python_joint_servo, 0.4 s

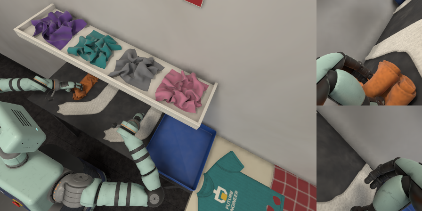R joints 54 84 -13 130 96 -101 88, 524 -280 902, 8 0 -100, 100 0 8, 43, tips 13 12 104, 18 67 105, 3 68 105. L joints 52 75 -33 128 68 -48 42, 545 158 825, 28 -24 -93, -70 61 -36, 27, tips 12 -19 104, 18 -58 106, 3 -60 105. Torso joints 100. Base. Camera 230 -444 1776, 45 12 -89, 46 -88 12
right.servo_j([0.944, 1.462, -0.233, 2.277, 1.668, -1.761, 1.535])
right.gripper.move(0.043)
right.move_thumb(0.013, 0.012, 0.104)
right.move_index(0.018, 0.067, 0.105)
right.move_middle(0.003, 0.068, 0.105)
left.servo_j([0.907, 1.310, -0.568, 2.227, 1.181, -0.841, 0.729])
left.gripper.move(0.027)
left.move_thumb(0.012, -0.019, 0.104)
left.move_index(0.018, -0.058, 0.106)
left.move_middle(0.003, -0.060, 0.105)
torso.move(0.100)
base.move(0.000, 0.000, 0.000)

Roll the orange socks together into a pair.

right.servo_j([0.946, 1.461, -0.234, 2.276, 1.668, -1.762, 1.535])
right.move_index(0.018, 0.068, 0.105)
left.servo_j([0.874, 1.295, -0.549, 2.222, 1.143, -0.806, 0.716])
left.gripper.move(0.020)
left.move_thumb(0.012, -0.023, 0.104)
left.move_index(0.018, -0.052, 0.105)
left.move_middle(0.003, -0.055, 0.105)
